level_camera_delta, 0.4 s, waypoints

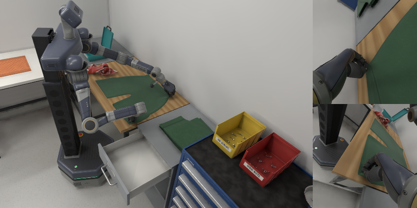R -98 1041 1061, 0 100 0, -47 0 88, 0, tips 12 53 118, 20 54 124, 3 61 125, -13 53 122, -28 55 109. L 191 1039 1398, 22 93 30, -80 0 59, 0, tips 16 -48 121, 20 -60 126, 5 -49 121, -12 -52 122, -28 -54 109. Base. Camera 1857, 5 63 77, 100 -8 0

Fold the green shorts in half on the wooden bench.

R497494505500500500500t507522486i500484492m502486494r500500500l500500500 L499496503500500500500t504472482i500525489m500502499r500501500l500501500 B500500500
